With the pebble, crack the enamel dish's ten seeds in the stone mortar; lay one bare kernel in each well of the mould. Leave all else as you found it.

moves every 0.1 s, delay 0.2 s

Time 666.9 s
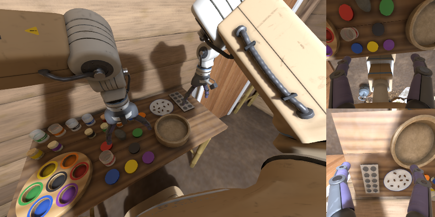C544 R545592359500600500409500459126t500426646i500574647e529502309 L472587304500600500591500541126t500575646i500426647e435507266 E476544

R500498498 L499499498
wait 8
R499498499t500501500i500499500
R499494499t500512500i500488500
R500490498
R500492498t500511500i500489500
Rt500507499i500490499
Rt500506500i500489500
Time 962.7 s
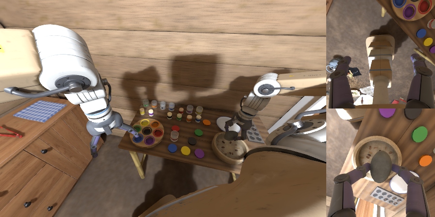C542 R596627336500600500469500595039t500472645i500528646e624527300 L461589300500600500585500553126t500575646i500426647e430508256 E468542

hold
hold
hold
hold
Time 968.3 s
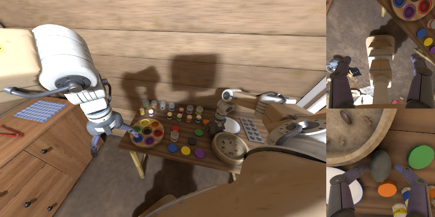C542 R591661368500600500402500517058t500463646i500537646e601565322 L461589300500600500585500553126t500575646i500426647e430508256 E468542

Rt500505500i500495500
hold
Rt500505500
Rt500505500i500495500
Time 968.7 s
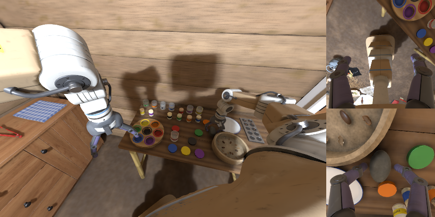C542 R591661368500600500402500517054t500465646i500536646e601565322 L461589300500600500585500553126t500575646i500426647e430508256 E468542

Rt500505500i500495500
Rt500501500
Rt500499500i500495500
Rt500507498i500490498
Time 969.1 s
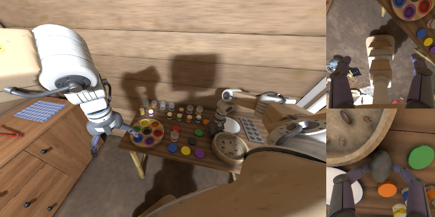C542 R591661368500600500402500517044t500470646i500530646e601565322 L461589300500600500585500553126t500575646i500426647e430508256 E468542

Rt500522493i500471490
Rt500534486i500457478
Rt500536484i500453474
Rt500535484i500452473
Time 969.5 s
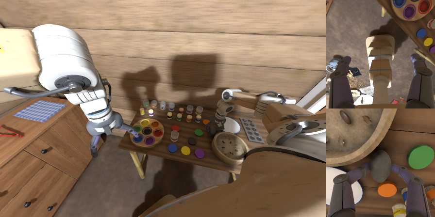C542 R591661368500600500402500517040t500471645i500528646e601565321 L461589300500600500585500553126t500575646i500426647e430508256 E468542

hold
Rt500534485
hold
hold
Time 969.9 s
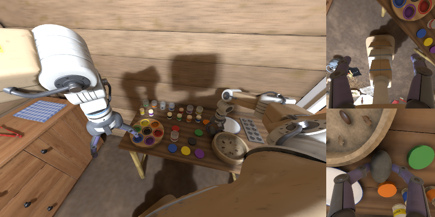C542 R591661368500600500402500517039t500473645i500528646e601565321 L461589300500600500585500553126t500575646i500426647e430508256 E468542

hold
R499496497
hold
hold
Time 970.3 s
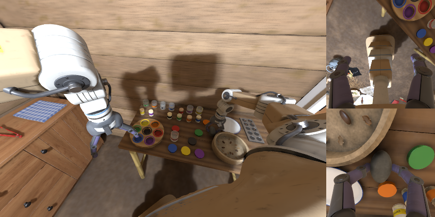C542 R591661368500600500402500517039t500473645i500528646e601565321 L461589300500600500585500553126t500575646i500426647e430508256 E468542

hold
hold
R500485498
R500471497
